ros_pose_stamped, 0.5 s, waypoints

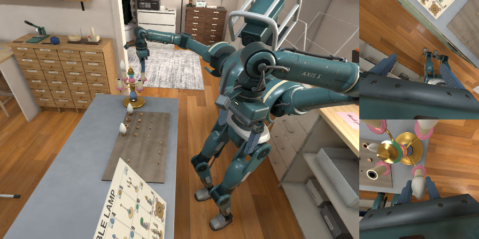R 401 -512 226, 0 0 -100, -7 -100 0, 33. L 370 348 401, 0 0 -100, 0 -100 0, 110. Base. Camera 688 653 763, -34 -71 -62, -92 40 5
right_pose: {position: {x: 0.4005, y: -0.5123, z: 0.2264}, orientation: {x: 0.999, y: -0.036, z: 0.001, w: 0.000}}
right_gripper: {position: 0.0335}
left_pose: {position: {x: 0.3699, y: 0.3484, z: 0.4015}, orientation: {x: -1.000, y: -0.001, z: -0.001, w: 0.000}}
left_gripper: {position: 0.1100}
base: {forward: 0.0000, left: 0.0000, turn_left: 0.000}

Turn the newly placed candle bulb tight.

right_pose: {position: {x: 0.4009, y: -0.5131, z: 0.2260}, orientation: {x: 0.828, y: -0.560, z: 0.002, w: -0.004}}
right_gripper: {position: 0.0296}
left_pose: {position: {x: 0.3700, y: 0.3483, z: 0.4016}, orientation: {x: -1.000, y: -0.001, z: 0.000, w: 0.000}}
base: {forward: 0.0000, left: 0.0001, turn_left: 0.000}
